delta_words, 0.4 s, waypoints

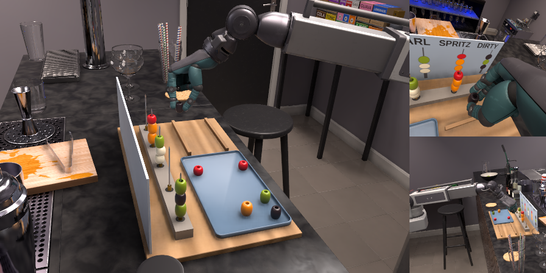R -44 341 799, -11 95 -28, -92 0 39, 12, tips 15 33 122, 24 62 123, 6 59 123, -8 29 70, -17 31 62. Base. Camera 471, 2 47 88, 100 -4 0

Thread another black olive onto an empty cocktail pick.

R left 62 up 25 away 55 tipaway 0 close 12t499505498i500498500m500498499r500501498l501500501 B500500500
